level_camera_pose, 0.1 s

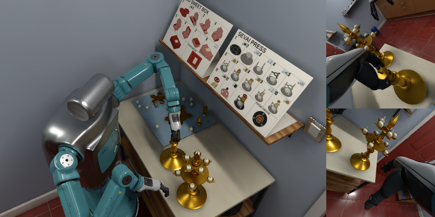R -55 1098 573, 0 100 0, 99 0 12, 96, tips 15 -12 123, 21 106 124, 4 106 125. L 51 1126 921, 1 100 1, -25 0 97, 42, tips 15 -18 125, 23 -76 126, 6 -75 125. Base. Camera 1347, 0 71 71, 100 1 0
R486775393500600500599500512096t500500500i500500500m500500500 L513782480501600501475500597042t500500500i500500500m500500500 B500500500

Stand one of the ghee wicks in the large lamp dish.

L513781480501600500472500596043
